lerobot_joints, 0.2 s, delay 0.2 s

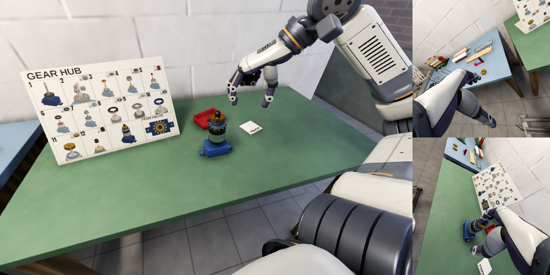R joints 147 92 -104 118 116 -91 -4, 365 -360 1086, 1 0 -100, 77 64 1, 60, tips 15 9 125, 24 84 126, 7 84 125, -10 41 66, -22 39 60. L joints -53 82 99 110 93 -98 13, 375 499 1090, 0 0 -100, -100 0 0, 96, tips 15 12 123, 21 -106 124, 4 -106 125, -13 -107 122, -28 -104 102. Torso joints 572. Base. Head -36 41. Camera 118 -49 1292, 62 -44 -65, -58 -81 0
{"right_j1.pos": 147.2, "right_j2.pos": 91.5, "right_j3.pos": -103.9, "right_j4.pos": 118.4, "right_j5.pos": 115.6, "right_j6.pos": -90.6, "right_j7.pos": -4.0, "right_grip.pos": 62, "right_thumb_x.pos": 14.6, "right_thumb_y.pos": 9.3, "right_thumb_z.pos": 124.6, "right_index_x.pos": 23.9, "right_index_y.pos": 83.9, "right_index_z.pos": 125.7, "right_middle_x.pos": 6.7, "right_middle_y.pos": 84.2, "right_middle_z.pos": 125.5, "right_ring_x.pos": -9.6, "right_ring_y.pos": 40.5, "right_ring_z.pos": 65.6, "right_little_x.pos": -21.7, "right_little_y.pos": 38.6, "right_little_z.pos": 59.6, "left_j1.pos": -53.2, "left_j2.pos": 82.5, "left_j3.pos": 98.7, "left_j4.pos": 110.0, "left_j5.pos": 93.0, "left_j6.pos": -98.0, "left_j7.pos": 12.7, "left_grip.pos": 100, "left_thumb_x.pos": 15.0, "left_thumb_y.pos": 12.0, "left_thumb_z.pos": 123.1, "left_index_x.pos": 21.1, "left_index_y.pos": -105.7, "left_index_z.pos": 124.2, "left_middle_x.pos": 4.0, "left_middle_y.pos": -106.2, "left_middle_z.pos": 125.3, "left_ring_x.pos": -12.6, "left_ring_y.pos": -106.9, "left_ring_z.pos": 121.5, "left_little_x.pos": -28.2, "left_little_y.pos": -104.4, "left_little_z.pos": 102.2, "t1.pos": 571.9, "forward.pos": 0.0, "left.pos": 0.0, "turn_left.pos": 0.0, "pan.pos": -35.5, "tilt.pos": 40.7}

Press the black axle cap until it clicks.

{"right_j1.pos": 147.5, "right_j2.pos": 92.0, "right_j3.pos": -103.1, "right_j4.pos": 118.6, "right_j5.pos": 116.2, "right_j6.pos": -92.0, "right_j7.pos": -3.7, "right_grip.pos": 63, "right_thumb_x.pos": 14.8, "right_thumb_y.pos": 8.8, "right_thumb_z.pos": 124.5, "right_index_x.pos": 23.9, "right_index_y.pos": 84.2, "right_index_z.pos": 125.7, "right_middle_x.pos": 6.7, "right_middle_y.pos": 84.3, "right_middle_z.pos": 125.4, "right_ring_x.pos": -9.6, "right_ring_y.pos": 40.5, "right_ring_z.pos": 65.4, "right_little_x.pos": -21.5, "right_little_y.pos": 38.6, "right_little_z.pos": 59.7, "left_j1.pos": -53.2, "left_j2.pos": 82.5, "left_j3.pos": 98.7, "left_j4.pos": 110.0, "left_j5.pos": 93.0, "left_j6.pos": -98.0, "left_j7.pos": 12.7, "left_grip.pos": 100, "left_thumb_x.pos": 15.0, "left_thumb_y.pos": 12.0, "left_thumb_z.pos": 123.1, "left_index_x.pos": 21.1, "left_index_y.pos": -105.7, "left_index_z.pos": 124.2, "left_middle_x.pos": 4.0, "left_middle_y.pos": -106.2, "left_middle_z.pos": 125.3, "left_ring_x.pos": -12.6, "left_ring_y.pos": -106.9, "left_ring_z.pos": 121.5, "left_little_x.pos": -28.2, "left_little_y.pos": -104.4, "left_little_z.pos": 102.2, "t1.pos": 571.9, "forward.pos": 0.0, "left.pos": 0.0, "turn_left.pos": 0.0, "pan.pos": -35.5, "tilt.pos": 40.7}
